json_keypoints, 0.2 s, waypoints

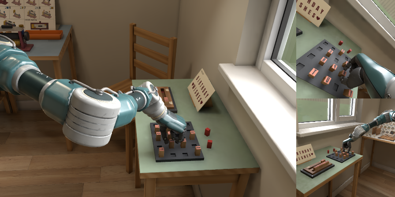R 482 -433 42, 0 1 -100, 77 -64 0, 11, tips 15 28 125, 15 65 126, 6 43 74, -10 40 66, -21 39 60. Base. Camera -125 -894 687, 61 59 -53, 71 -71 3
{"arm": {"points": [482.3, -434.3, 162.3, 470.5, -423.5, 42.4, 494.3, -443.4, 42.3], "thumb": [14.8, 28.0, 124.7], "index": [14.9, 65.0, 125.6], "middle": [6.5, 43.2, 74.2], "ring": [-10.1, 40.0, 66.0], "little": [-21.3, 39.5, 59.5]}, "base": [0.0, 0.0, 0.000]}

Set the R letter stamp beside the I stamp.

{"arm": {"points": [482.6, -434.0, 162.4, 474.3, -426.2, 42.5, 491.0, -440.1, 42.4], "thumb": [14.8, 34.0, 124.7], "index": [15.9, 59.0, 125.6], "middle": [6.3, 43.4, 73.5], "ring": [-10.3, 41.1, 64.5], "little": [-21.0, 39.5, 59.6]}, "base": [0.0, 0.0, 0.001]}
